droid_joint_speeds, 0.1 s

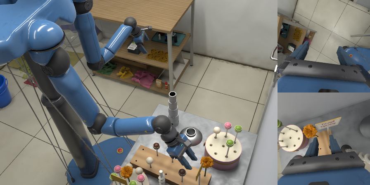R joints 14 9 104 -8 -79 -165, 580 -372 203, 51 -27 -81, -49 -87 -2, 38. L joints 53 -8 121 6 -91 121, 322 499 163, 30 23 -93, -8 -96 -27, 94. Torso joints 803. Base. Camera 537 -994 1290, -14 68 -72, 99 9 -11

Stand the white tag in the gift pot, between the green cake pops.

[0.08, 0.07, -0.35, -0.01, 0.30, -0.10, 0.60, 0.01, 0.00, 0.00, 0.01, 0.00, -0.01, 0.00, 0.000, 0.000, 0.000, 0.00]
